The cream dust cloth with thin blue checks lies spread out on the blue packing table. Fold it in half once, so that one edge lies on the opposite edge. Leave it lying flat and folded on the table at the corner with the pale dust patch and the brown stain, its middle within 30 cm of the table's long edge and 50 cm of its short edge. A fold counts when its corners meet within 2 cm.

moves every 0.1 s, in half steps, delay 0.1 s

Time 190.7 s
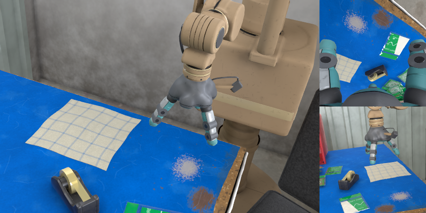C534 R527629429500600500461500408133t500420620i570540620m430540620e565512500

hold
R492502509500504500500t500504500i497498500m503498500
R476506521500512500500t500507500i494496500m506496500
R454512536500522500500t500510500i491495500m509495500
R436518551500530500500t500511499i491495499m509495499
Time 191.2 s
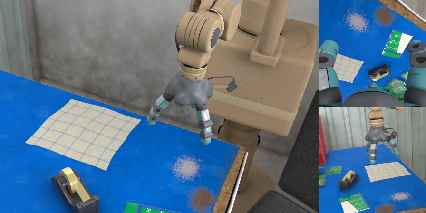C534 R523630432500600500456500410129t500425620i565537620m435537620e564512501

R425522559500534500500t500511499i491495499m509495499
R420522566500536500500t500502500i497498500m503498500
R418524567500538500500t500510501i487492501m513492501
R418522567500538500500t500502500i499499500m501499500
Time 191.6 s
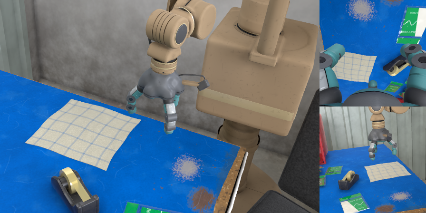C534 R507635444500600500435500424110t500434620i557533620m443533620e556514504

R420522566500538500500t500503500i496498500m504498500
R420524566501538502500t500510499i489493499m511493499
R418524564501538502500t500500499i502501499m498501499
R418524564501538502500
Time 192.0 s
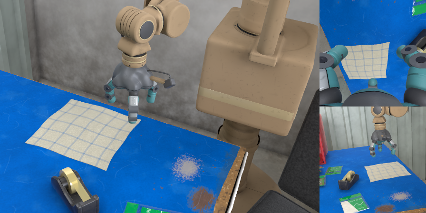C534 R490640458500600500417500445092t500442620i548528620m452528620e546517509

R420522566500538500500t500495500
R418522567500538500500
R418522567500536500500
R418524564501536502500
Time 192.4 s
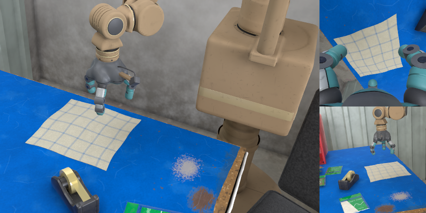C534 R473645472500600500405500470103t500438619i554531619m446531619e536522514

R421524565501536502500
R423522563500536500500
R434518555500532500500
R448514541501524502500
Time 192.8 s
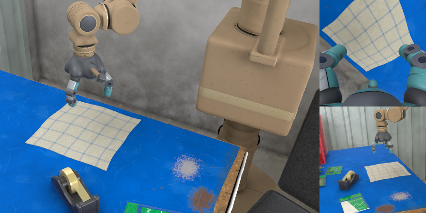C534 R456650485501600500400501495104t500438620i554531619m446531619e527530520

R470508524501514502500
R487502510
hold
hold
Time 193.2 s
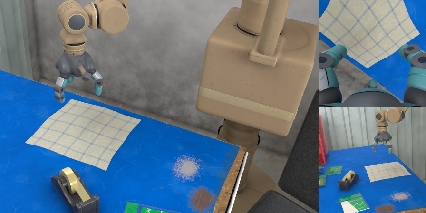C534 R451651489500600500400500504104t500438620i554531619m446531619e523533523

R500502500500502500500i499500500m501500500
R485512504500506500500t500504500i496498500m504498500
R467524510500508500500t500507500i493496500m507496500
R454542516500514500500t500510500i491495500m509495500
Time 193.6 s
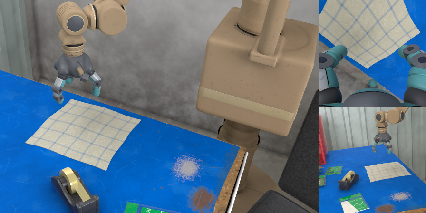C534 R449653490500600500400500507100t500440620i553530619m447530619e522535523

R448556518498520501500t500512500i490494500m510494500
R445562518498524501500t500512500i489494500m511494500
R445562518500524500500t500512500i490494500m510494500
R448562515500522500500t500502500i497498500m503498500
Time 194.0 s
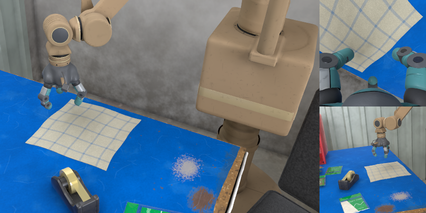C534 R437665493500600500402500521075t500453620i542524619m458524619e516548524

R454556516501520502500t500509498i489493497m511493497
R464542513501516502500t500502500i499499500m501499500
R478526507500510503500i498499500m502499500
R490512503498506501500t500506498i492496498m508496498
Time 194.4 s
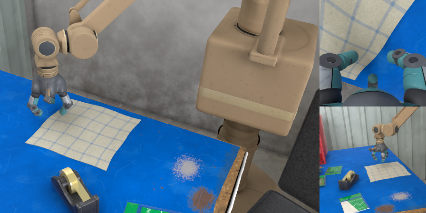C534 R429675496500600500406500534061t500459619i535520619m465520619e511564526

Rt500501500i500500501m500500501
R501498502500500500500t500503499i497498499m503498499
Rt500498501i503501501m497501501
Rt500498501i502501501m498501501
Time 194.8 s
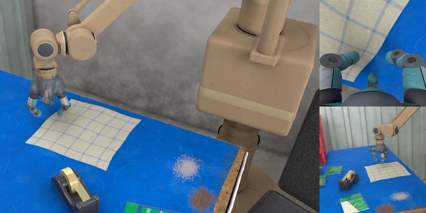C534 R428676496500600500406500535055t500462619i533519619m467519619e511566526

R500500500
Re500504500
R500498500e502502499
Re503504500
Re504502499
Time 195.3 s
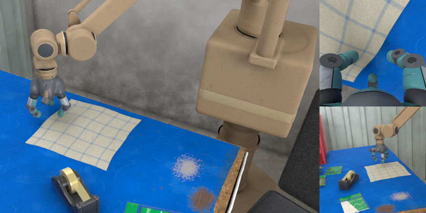C534 R428676496500600500406500535059t500460620i535520620m465520620e511567526

Re504506502
Re504506502
Re507510502
R500498500e507510502
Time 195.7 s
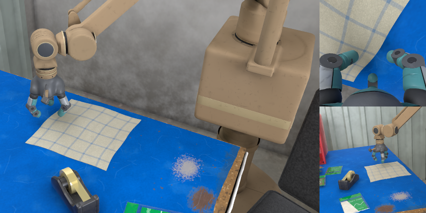C534 R428676496500600500406500535060t500460620i535520620m465520620e512568527

Re507510502
Re507510502
Re507510502
R500500500e507512502
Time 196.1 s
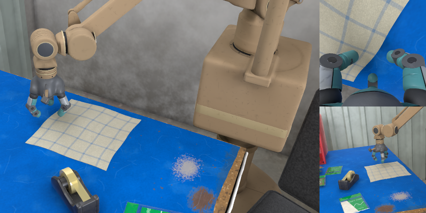C534 R428676496500600500406500535060t500460620i535520620m465520620e513570527

Re504510502
hold
R500500500e503504500
Re500504500
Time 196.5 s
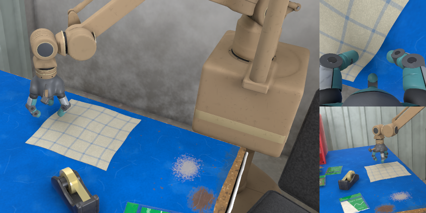C534 R428676496500600500406500535060t500460620i535520620m465520620e515571528

hold
hold
R500508487
R499520473
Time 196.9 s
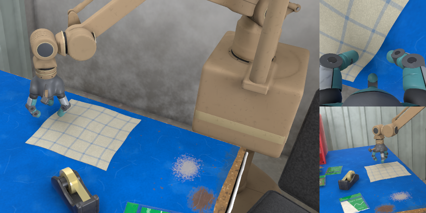C534 R428676496500600500406500535060t500460620i535520620m465520620e515572528

R499526470
R500526480
R500524490
R500522497
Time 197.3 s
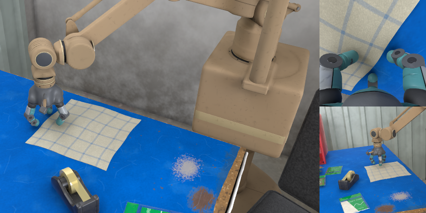C534 R427682491500600500406500535060t500460620i535520620m465520620e514577525

R500516500
hold
hold
R502510499t500502500i497498500m502499500
R503506498t500504500i496498500m504498500
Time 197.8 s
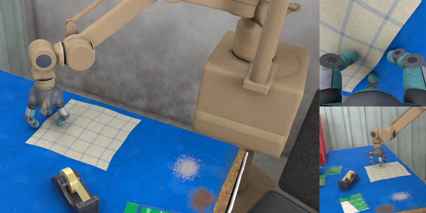C534 R427682491500600500406500535059t500460619i535520619m465520619e514579525

R503504498
R504504499t500503500i496498500
R504504499t500503501i496498500m504498500
R504504499t500503501i496498500
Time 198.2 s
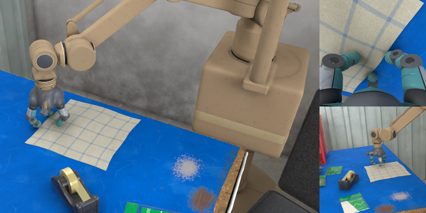C534 R428682490500600500406500535051t500464619i531518619m468518619e514578525

R504504499t500503501i496498500m503498500
R504504499t500504500i496498500m504498500
R504504499t500504500i496498500
R504504499i496498500m504498500
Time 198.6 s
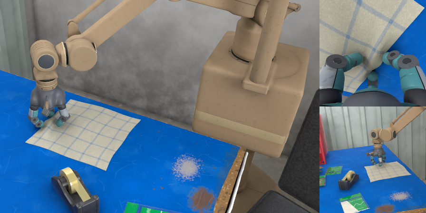C534 R429682490500600500406501535043t500469619i527516619m472516619e514577524

R504504499t500503501i496498500m504498500
R504504499t500503501i496498500
R504504499t500503501i496498500m504498500
R504504499t500504500i496498500m504498500
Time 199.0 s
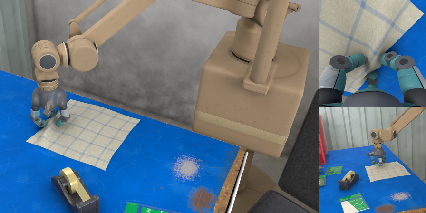C534 R430682490500600500406500535034t500474619i524514620m475514619e515576524

R504504499t500504500i496497500m504498500
R504504499t500504501i496497500m504498500
R504504499t500503501i495497503m504498500
R503504498t500504501i495497503m505497502
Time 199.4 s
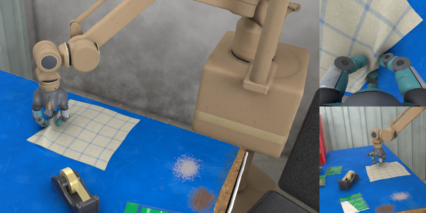C534 R431682490500600500406500535024t500479619i519511620m479512619e515575524

R504506499t500504500i494497501m505497503
R506510498t500505500i495497500m506496502
R508510497t500506500m506496500
R506510495t500505500m504498499
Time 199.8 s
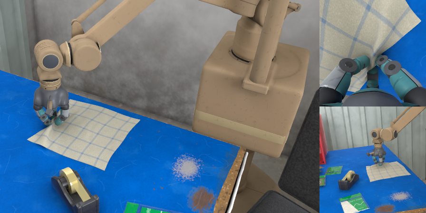C534 R432681490499600500406499535012t500483620i514508622m485509622e515574524

R506510495t500506500
R508508497t500506499m502499499
R512502493t500505498
R518494491t500505498
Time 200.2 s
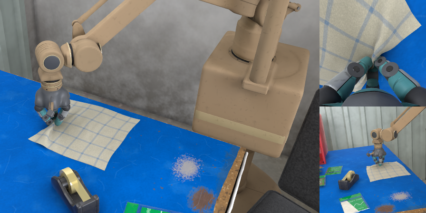C534 R433682489499600500406499535005t500489620i512507621m488507621e516574523

R524490491i503502502
R525486493
R524490491m498501501
R524494491t500503498
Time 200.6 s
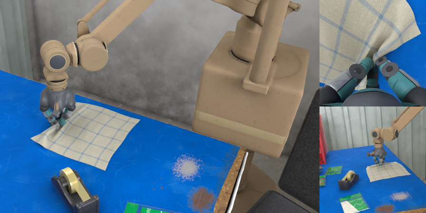C534 R438680487500600500406500535006t500490619i515508623m487507622e518570523

R515496493t500503498m498501501
Rt500502499
hold
R501500502
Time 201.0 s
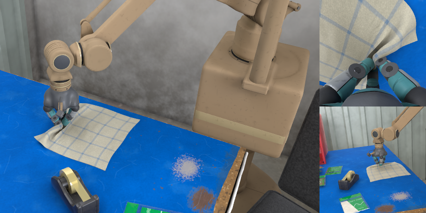C534 R440679486500600500406500535007t500492618i514508623m485508623e519567522

hold
R503498500t500502499
R513496494
R527496489t500503498
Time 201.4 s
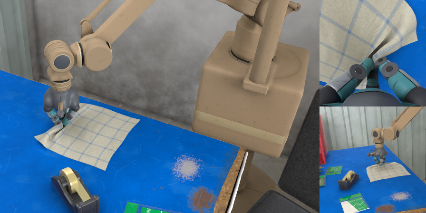C534 R440679486500600500406500535006t500492618i514508623m485508623e519567522

R536494487i495497497m505497497
R540490486t500510493i484491490m516491490
R551486480t500516486i476486479m524486479
R563482476t500518484i474485475m527485475
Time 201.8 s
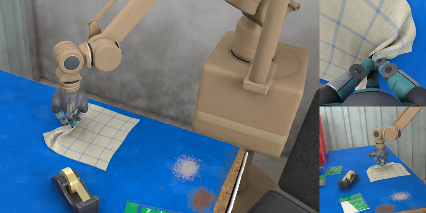C534 R448678483500600500406500535004t500493618i513508622m487508622e522563521

R570484476
R573488473
R570496473
R566504474
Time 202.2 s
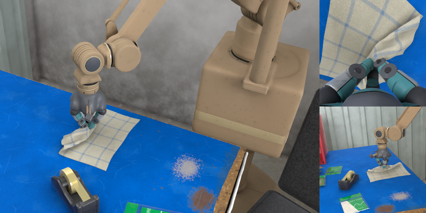C534 R463675478499600500406499535003t500493618i512507621m488507621e528555518

R555512479
R544520485
R534522488
R524520491
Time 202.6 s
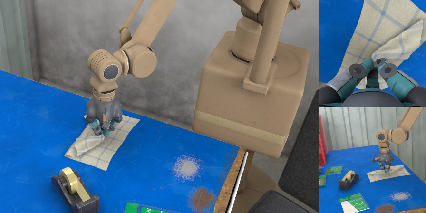C534 R474678474499600500406499535003t500493618i512507621m488507621e532553514

R513510494
hold
R500500500
hold
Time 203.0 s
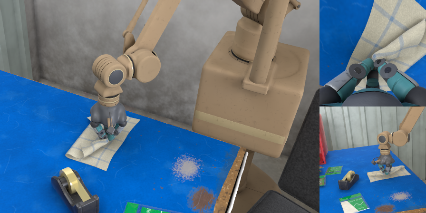C534 R476680473500600500406500535003t500493618i512507621m488507621e532554512

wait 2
Rt500518485i475486477m524486477
Rt500508493i483490486m516491486
Rt500494499i499500495m500500495
Rt500477502i514508499m486508499
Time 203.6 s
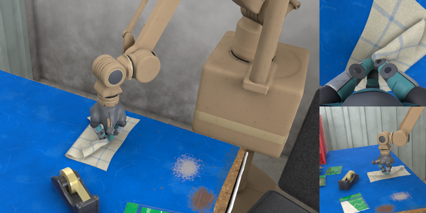C534 R476680473500600500406500535004t500492618i512507621m487507622e532554512

Rt500476502i516509497m484509498
Rt500479502i520512500m481511500
Ri511506500m489506500
Rt500496500m495503500
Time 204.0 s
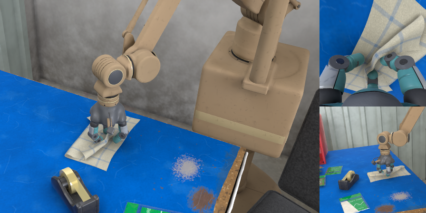C534 R476680473500600500406500535039t500470619i526515619m474515619e532554512

Rm499500500
hold
R500498500
R497492502
R492486503499500498500
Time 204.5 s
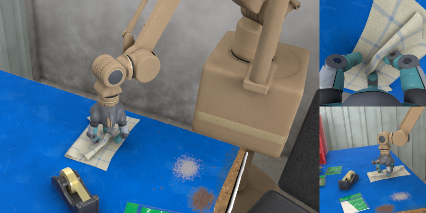C534 R476680473500600500406500535045t500467619i528516619m472516619e532554512

R491484505497500492500
R488488504495500484500
R484490505491500476500
R482490506489500470500
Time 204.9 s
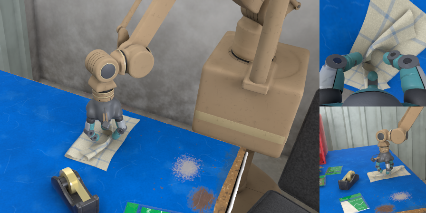C534 R473677474508600497407508535045t500467619i529516619m472516619e531554514

R483490508487500467500
R483490508487500467500
R485490507488500471500
R488492504491500476500
